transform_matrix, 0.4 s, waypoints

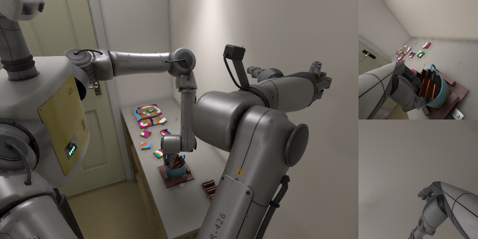R 645 -109 734, 24 97 -7, 97 -24 2, 104, tips 9 -10 133, 25 112 135, 7 113 135, -11 113 131. L 395 283 101, -5 -3 -100, 11 -99 2, 23, tips 15 -30 135, 25 -69 135, 7 -70 135, -11 -71 131. Camera 421 -551 917, 2 83 -56, 100 -4 -2
right matrix: 0.002 0.970 0.244 0.645 0.076 -0.243 0.967 -0.109 0.997 0.017 -0.074 0.734; gripper: 0.104; thumb: 0.009 -0.010 0.133; index: 0.025 0.112 0.135; middle: 0.007 0.113 0.135; ring: -0.011 0.113 0.131
left matrix: 0.993 0.106 -0.049 0.395 0.105 -0.994 -0.029 0.283 -0.052 0.024 -0.998 0.101; gripper: 0.023; thumb: 0.015 -0.030 0.135; index: 0.025 -0.069 0.135; middle: 0.007 -0.070 0.135; ring: -0.011 -0.071 0.131

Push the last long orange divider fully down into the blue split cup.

right matrix: 0.001 0.970 0.243 0.647 0.077 -0.243 0.967 -0.108 0.997 0.017 -0.075 0.734
left matrix: 0.994 0.105 -0.005 0.390 0.105 -0.994 -0.025 0.282 -0.008 0.024 -1.000 0.156; gripper: 0.025; index: 0.025 -0.071 0.136; middle: 0.007 -0.071 0.134
